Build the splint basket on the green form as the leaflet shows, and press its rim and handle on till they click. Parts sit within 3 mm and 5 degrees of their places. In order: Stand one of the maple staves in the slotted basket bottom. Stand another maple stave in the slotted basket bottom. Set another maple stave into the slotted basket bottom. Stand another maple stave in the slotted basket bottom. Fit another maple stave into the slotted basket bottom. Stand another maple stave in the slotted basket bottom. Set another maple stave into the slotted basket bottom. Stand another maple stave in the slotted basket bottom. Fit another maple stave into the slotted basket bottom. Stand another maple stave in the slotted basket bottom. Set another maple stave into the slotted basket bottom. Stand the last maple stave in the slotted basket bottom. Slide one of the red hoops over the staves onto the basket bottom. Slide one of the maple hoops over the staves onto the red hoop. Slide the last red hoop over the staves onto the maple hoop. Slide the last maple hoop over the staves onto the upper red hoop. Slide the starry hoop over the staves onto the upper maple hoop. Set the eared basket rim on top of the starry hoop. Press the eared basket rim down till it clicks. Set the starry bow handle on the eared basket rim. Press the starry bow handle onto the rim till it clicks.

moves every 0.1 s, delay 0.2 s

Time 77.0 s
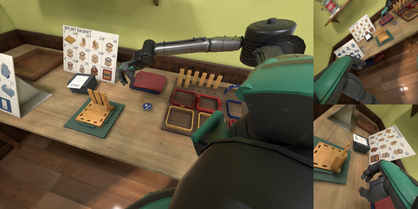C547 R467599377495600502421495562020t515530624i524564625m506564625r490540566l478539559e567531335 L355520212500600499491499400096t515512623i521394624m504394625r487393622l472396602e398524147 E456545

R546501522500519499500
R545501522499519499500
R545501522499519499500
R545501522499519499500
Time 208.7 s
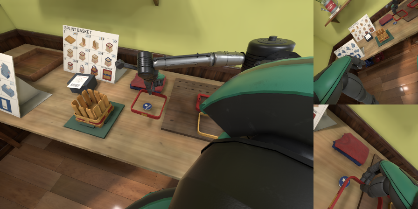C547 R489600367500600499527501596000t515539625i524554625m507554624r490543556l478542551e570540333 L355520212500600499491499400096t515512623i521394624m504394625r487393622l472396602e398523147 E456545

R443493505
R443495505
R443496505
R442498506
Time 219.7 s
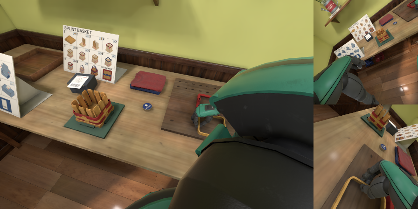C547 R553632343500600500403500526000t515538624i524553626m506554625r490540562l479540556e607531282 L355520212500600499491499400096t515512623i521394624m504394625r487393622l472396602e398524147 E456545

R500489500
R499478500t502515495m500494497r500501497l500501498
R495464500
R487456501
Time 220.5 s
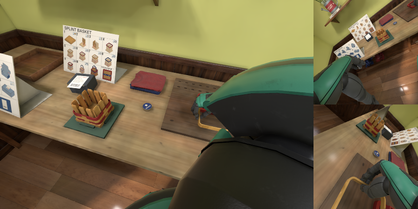C547 R547615343500600500403501526000t515538624i524553626m506554625r490542557l478541552e607523279 L355520212500600499491499400096t515512623i521394624m504394625r487393622l472396602e398524148 E456545

R443491506
R443491505
R444490505
R444490505
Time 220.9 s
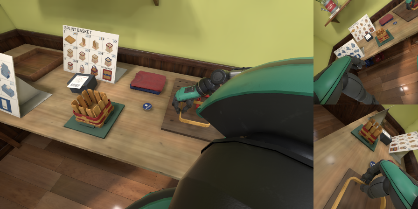C547 R524610346501600500404501527000t515538624i524553626m506554625r490542556l478542551e602519294 L355520212500600499491499400096t515512623i521394624m504394625r487393622l472396602e398524147 E456545

R444491506
R444491506
R444490506
R444490506501501499500
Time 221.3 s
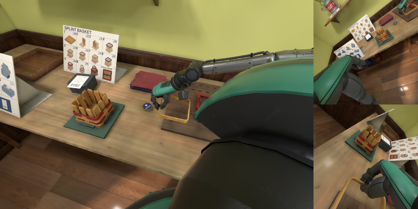C547 R500606348501600500404501526000t515538624i524553626m506554625r490542556l478542551e594525311 L355520212500600499491499400096t515512623i521394624m504394625r487393622l472396602e398524147 E456545

R444491506
R443491506
R444491506e454520527
R444491506
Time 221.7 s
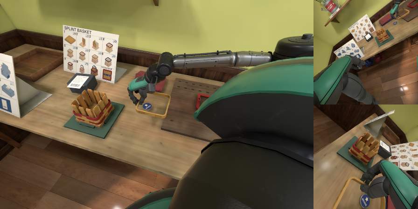C547 R476603350502600500404502527000t515538624i524553626m506554625r490542556l478542551e580537326 L355520212500600499491499400096t515512623i521394624m504394625r487393622l472396602e398524147 E456545

R444491506501500500500
R444493505
R444494505
R443496506
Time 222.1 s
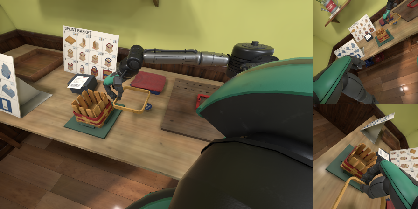C547 R453599353502600500404502527000t515538624i524553626m506554625r490542556l478542551e559545337 L355520212500600499491499400096t515512623i521394624m504394625r487393622l472396602e398524147 E456545

R443499506e444505504
R444501506e445503499
R445501506e443501495
R448501506
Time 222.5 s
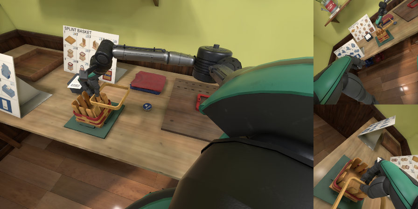C547 R429597355503600500404502527000t515538624i524553626m506554625r490542556l478542551e536549340 L355520212500600499491499400096t515512623i521394624m504394625r487393622l472396602e398524147 E456545

R461506504
R475508503
R489506503
hold
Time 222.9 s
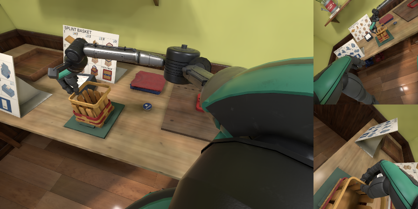C547 R408598357503600500404503527000t515538624i524553626m506554625r490542556l478542551e514549337 L355520212500600499491499400096t515512623i521394624m504394625r487393622l472396602e398524147 E456545

hold
R501500500501500500500
hold
hold
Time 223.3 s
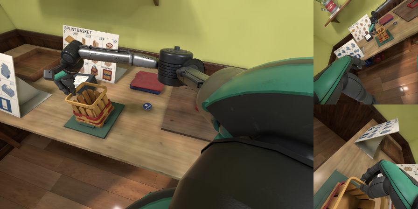C547 R405600358502600501404502527000t515538624i524553626m506554625r490542556l478542551e510550336 L355520212500600499491499400096t515512623i521394624m504394625r487393622l472396602e398524147 E456545

hold
R500502501499501500500
R500504501
R500506501498502500500
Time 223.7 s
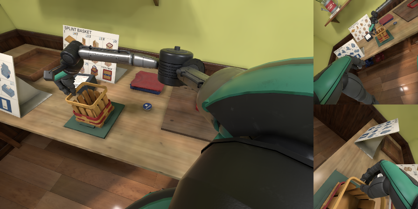C547 R405600358502600502404502527000t515538624i524553626m506554625r490542556l478542551e511550336 L355520212500600499491499400096t515512623i521394624m504394625r487393622l472396602e398524147 E456545

R500505501t503515495r499501499
R499505501499501500500
R499505500
R500506500500501500500
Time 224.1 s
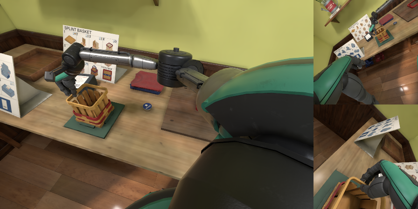C547 R405602358502600499404502529000t515538624i524553626m506554625r490542556l478542551e510551335 L355520212500600499491499400096t515512623i521394624m504394625r487393622l472396602e398524147 E456545

R501506500
R501506500
R500505500
R500505500
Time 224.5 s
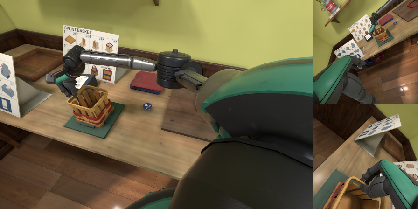C547 R404605358502600499405503530000t515538624i524553626m506554625r489543556l478542551e510552335 L355520212500600499491499400096t515512623i521394624m504394625r487393622l472396602e398524147 E456545

R500505500
R500506500
R500506500
hold
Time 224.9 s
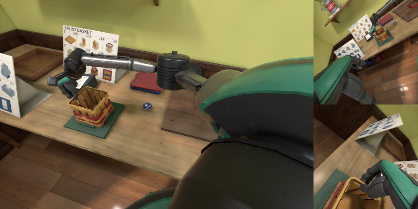C547 R404607358502600499405502530000t515538625i524553626m506554625r489543556l478542551e509553334 L355520212500600499491499400096t515512623i521394624m504394625r487393622l472396602e398524147 E456545

hold
hold
hold
R500501500
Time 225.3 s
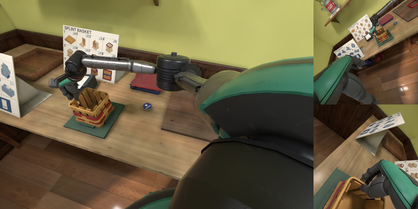C547 R404609358502600499405503530000t515538624i524553626m506554625r489543556l478542551e509553334 L355520212500600499491499400096t515512623i521394624m504394625r487393622l472396602e398524147 E456545

R500507500
R500514500500499500500
R501517500t502516494m500495498
R501516500500499500500t502512496i499494498m500496499
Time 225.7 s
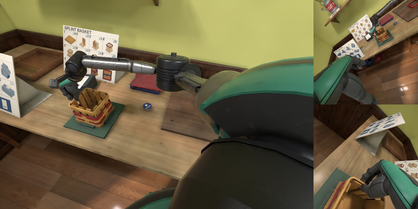C547 R404610358502600499405502530000t515538624i524553626m506554625r489543556l478542551e509554334 L355520212500600499491499400096t515512623i521394624m504394625r487393622l472396602e398524147 E456545

R500510500t501504499i500498500m500499500
Rt500499500i500501500m500500499
Rt500499500m500501499
Rt500498500i499502500m500502500
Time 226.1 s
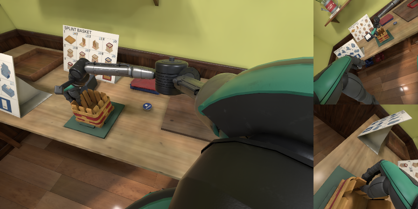C547 R404616358502600499404503529001t516538625i524554626m507555626r489543556l478542551e508557333 L355520212500600499491499400096t515512623i521394624m504394625r487393622l472396602e398524147 E456545

Rt500498500i500503500m500503500
Rt500495500i500507500m500505500r500499501l500499501
Rr500499502l500500503
Rt500498499i500504499r500498506l500499504
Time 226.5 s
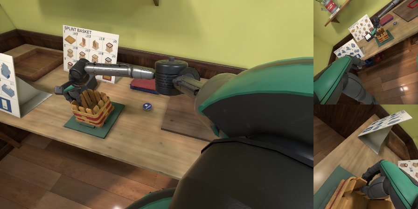C547 R404616358502600499404503529006t515535625i524556626m507557625r489543556l478542551e508557333 L355520212500600499491499400096t515512623i521394624m504394625r487393622l472396602e398524147 E456545

Rr500499504l501497504
R501498500t500499500i500501500m500502500l501498504
R502492499t500497500i500503500m500504500r501498503l501499503
R504482499r501498503
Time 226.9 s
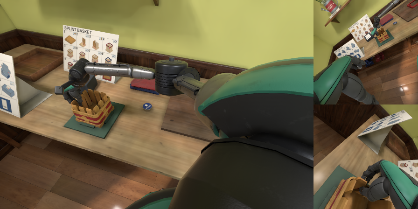C547 R404616358502600499404503529014t515532624i524561625m507561625r490541561l478540555e508557333 L355520212500600499491499400096t515512623i521394624m504394625r487393622l472396602e398524147 E456545

R503466499r500499503l501500502e506484507
R504455500500501500500t500503500i500497500m500497500r500501503e507480509
R517459502499504500500i500498500m500498500e520483511
R535474504499507500500t500501500e536490513
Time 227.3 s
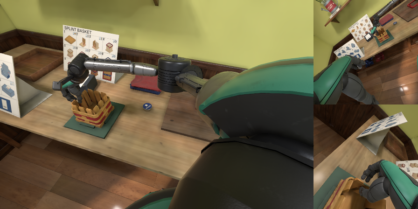C547 R405609358502600499404502529020t515529624i524564625m507564625r490539564l479539558e511554334 L355520212500600499491499400096t515512623i521394624m504394625r487393622l472396602e398524147 E456545

R548488507500510500500t500502500i500499500m500498500
R556500507500511500500t500507498i499496499m499496498r500500498l500500499
R558506507500512500500t500501500i500499500m500499500r499500500l500500501
R558506507500512500500t500505499i500497499m500497499r500500499l500500499
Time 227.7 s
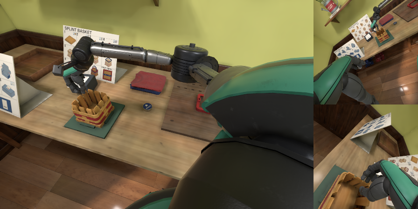C547 R418597359502600499407502538015t515532624i524562625m507562625r490540566l479539559e524549339 L355520212500600499491499400096t515512623i521394624m504394625r487393622l472396602e398524147 E456545

R557506507499512499500t500499500i500501500m500501500r500500501l500500501
R557506507499512499500t500497501i500501501m500501501
R558507507500512500500i500502501m500502501
R558507508500512500500
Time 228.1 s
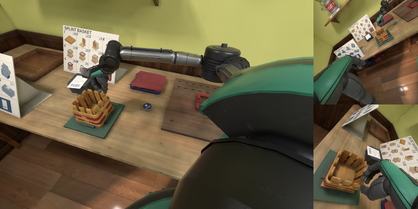C547 R441599362501600499415501553007t515537623i523559624m506559624r490540565l479539559e546548339 L355520212500600499491499400096t515512623i521394624m504394625r487393622l472396602e398524147 E456545

R557506508500512500500
R557505507500512499500
R557506507500511499500
R557506507499511499500
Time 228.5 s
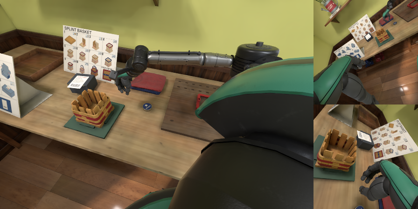C547 R465602365500600499426501567013t515533624i523561626m506561625r490540566l479539560e567543334 L355520212500600499491499400096t515512623i521394624m504394625r487393622l472396602e398524147 E456545

R557506507499512500500
R557506507500512500500
R557506507500512500500
R557506507500512500500e525481471
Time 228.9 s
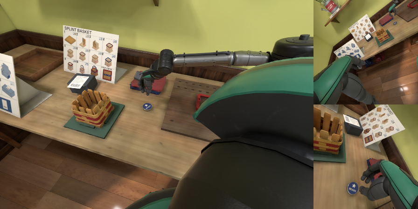C547 R489604369501600499439501579013t515533624i523561626m506561625r490540566l479539560e583534324 L355520212500600499491499400096t515512623i521394624m504394625r487393622l472396602e398524147 E456545

R556505507500512500500
R556505507500512500500
R557506507500512499500
R557506507500512499500
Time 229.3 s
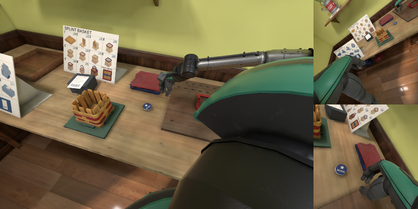C547 R513607372500600499453501588013t515533624i523561626m506561625r490540566l479539560e594526312 L355520212500600499491499400096t515512623i521394624m504394625r487393622l472396602e398524147 E456545

R557506507500511500500
R557506507500511500500
R557505507500512499500
R557505507500512499500
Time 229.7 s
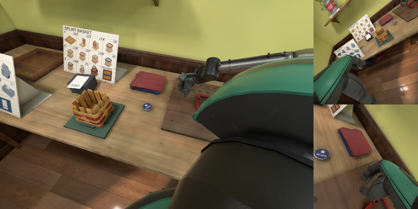C547 R537609375500600499469501595013t515533624i523561626m506561625r490540566l479539560e599518301 L355520212500600499491499400096t515512623i521394624m504394625r487393622l472396602e398524147 E456545

R557506507500512500500e504495486
R557506507501512500500
R556505507501512500500
R556505507500512500500
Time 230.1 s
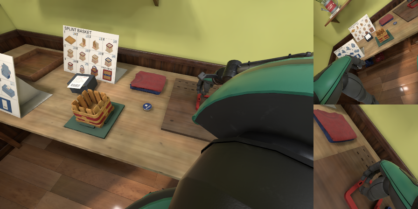C547 R561612377500600499486501599013t515533624i523561626m506561625r490540566l479539560e601514295 L355520212500600499491499400096t515512623i521394624m504394625r487393622l472396602e398524147 E456545

R557506507500512500500
R557506507500512499500
R556505507500512499500
R556505507500512500500e496500511
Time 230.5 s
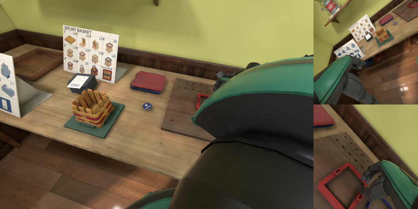C547 R584614380499600499503501600013t515533624i524561626m506561625r490540566l479539560e601512293 L355520212500600499491499400096t515512623i521394624m504394625r487393622l472396602e398524147 E456545

R555507507501511500500e495503514
R549510507501510500500e496509515
R535515505500508499500
R519518504
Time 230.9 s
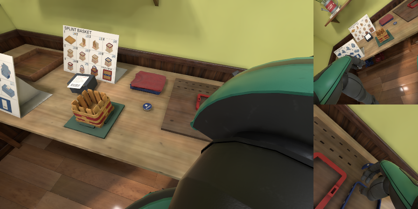C547 R608617383499600500520500598013t515533624i524561626m506561625r490540566l479539560e599512297 L355520212500600499491499400096t515512623i521394624m504394625r487393622l472396602e398524147 E456545

R508513502
hold
hold
hold
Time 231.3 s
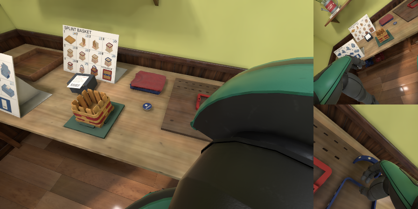C547 R617623385500600500527500596013t515533624i523561626m506561625r490540566l479539560e598517301 L355520212500600499491499400096t515512623i521394624m504394625r487393622l472396602e398524147 E456545

R499509501
R498518502
R499523503
R500521502e489507521
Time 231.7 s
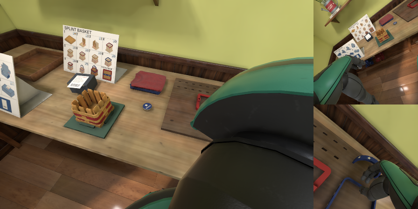C547 R618624385500600500527500596013t515533624i523561626m506561625r490540566l479539560e598518303 L355520212500600499491499400096t515512623i521394624m504394625r487393622l472396602e398524148 E456545

R500513501
hold
R501499500501500500500
Rt500503500i500497500m500497500
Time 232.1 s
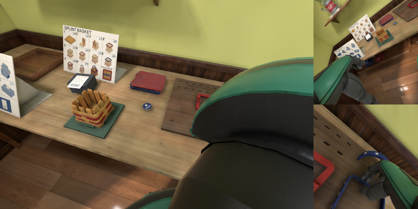C547 R617633385500600499527501596013t515533624i523561626m506561625r490540566l479539560e594521310 L355520212500600499491499400096t515512623i521394624m504394625r487393622l472396602e398524147 E456545

Rt500505500i500495500m500495500
Rt500505500i500494500m500495500
Rt500505500i500494500m500495500
Rt500505500i500494500m500495500
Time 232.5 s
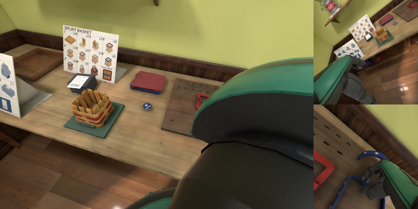C547 R617633385500600500527500596008t515535624i524559626m506558625r490540566l479539560e594521310 L355520212500600499491499400096t515512623i521394624m504394625r487393622l472396602e398524147 E456545

Rt500501500i500498500m500499500
Rt500507497i499497498m500498498l500500499
Rt501513495i498495497m499496497r500500497l501500497
Rt502516494i498493497m499494497
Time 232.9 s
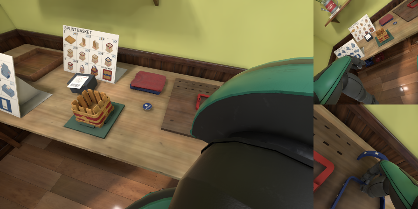C547 R617633385500600500527500596002t515537625i524554626m507555626r490540566l479539560e594521310 L355520212500600499491499400096t515512623i521394624m504394625r487393622l472396602e398524147 E456545

Rt502514495r500500497l501501497
Ri499492497m500493497r500500497l501500497
Rr500500497l500500498
Rr500500497l500500498
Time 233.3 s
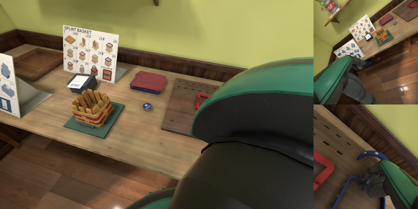C547 R617633385500600500527500596000t515539624i523554626m506555625r490540563l479539557e594521310 L355520212500600499491499400096t515512623i521394624m504394625r487393622l472396602e398524147 E456545

R500498500
R500489500r500501497l500501498e505495492
R499479500e511492480
R496465499
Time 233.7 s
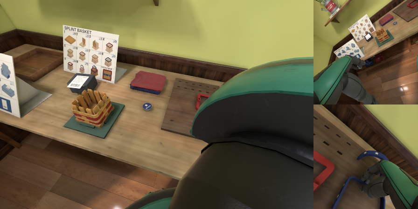C547 R617633385500600500527500596000t515539624i524554625m507554625r491540560l479540554e594521310 L355520212500600499491499400096t515512623i521394624m504394625r487393622l472396602e398524147 E456545

R489458498r499501499l500501498
R475464498e503476481
R460479497
R451488498r500501499
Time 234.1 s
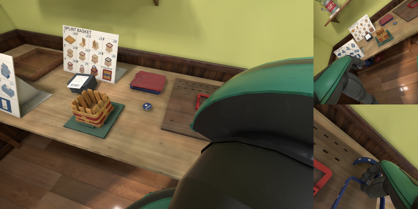C547 R616620386500600501527499596000t515539624i524554625m507554625r490541557l479541552e598514301 L355520212500600499491499400096t515512623i521394624m504394625r487393622l472396602e397524147 E456545

R447492498
R444493498
R443494497499500501500
R443493497
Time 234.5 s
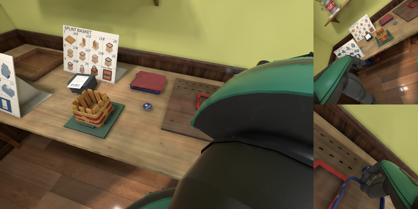C547 R597613384500600500527500596000t515539624i524554625m507554625r490542556l478541551e600512295 L355520212500600499491499400096t515512623i521394624m504394625r487393622l472396602e398524147 E456545

R443494497
R443494497
R444494497
R444494497
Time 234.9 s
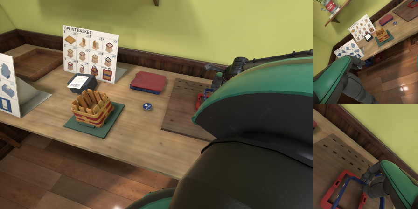C547 R573610383499600500527500596000t515539624i524554625m507554625r490542556l478541551e600514296 L355520212500600499491499400096t515512623i521394624m504394625r487393622l472396602e398524147 E456545

R443494497
R443494497499500500500
R443493497
R443493497
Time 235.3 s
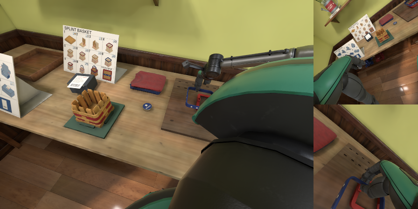C547 R550607382499600500527500596000t515539624i524554625m507554625r490542556l478541551e598519304 L355520212500600499491499400096t515512623i521394624m504394625r487393622l472396602e398524147 E456545

R443494497
R444494497
R444494497
R443493497500500501500
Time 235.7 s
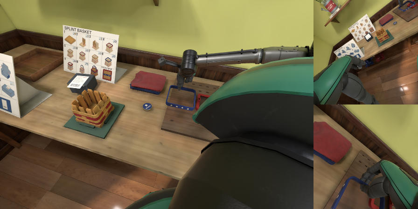C547 R526605380500600499527501596000t515539624i524554625m507554625r490542556l478541551e590528316 L355520212500600499491499400096t515512623i521394624m504394625r487393622l472396602e398524147 E456545

R443493497
R444493497
R444494497499500500500e453518524
R443493497
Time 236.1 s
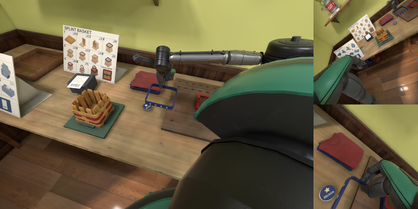C547 R502602379499600499527501596000t515539624i524554625m507554625r490542556l478541551e577539328 L355520212500600499491499400096t515512623i521394624m504394625r487393622l472396602e398524147 E456545

R443493497
R443494496e448509514
R444494497
R444495497
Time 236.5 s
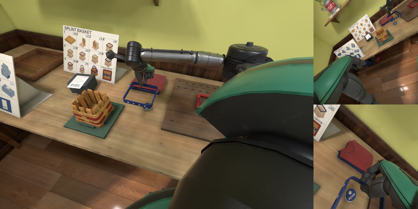C547 R478599378499600498527502596000t515539624i524554625m507554625r490542556l478541551e557546337 L355520212500600499491499400096t515512623i521394624m504394625r487393622l472396602e398524147 E456545

R443497497
R443499496
R443499497
R444500497t503514495r500501499l500501500e444497488
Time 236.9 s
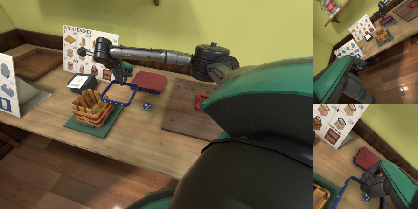C547 R455597376499600497527503596000t515539624i524554625m507554625r490542556l478541551e533549340 L355520212500600499491499400096t515512623i521394624m504394625r487393622l472396602e398523147 E456545

R445501497e444495484
R454503497e452496482
R467507498
R483506500
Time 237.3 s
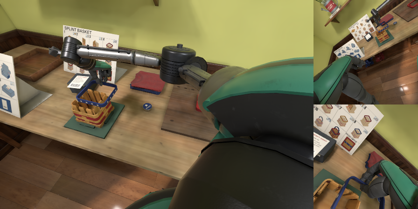C547 R431597375499600497527503596000t516539624i524554625m507554625r490543556l478542551e509548335 L355520212500600499491499400096t515512623i521394624m504394625r487393622l472396602e398524147 E456545

R494504500
hold
hold
hold
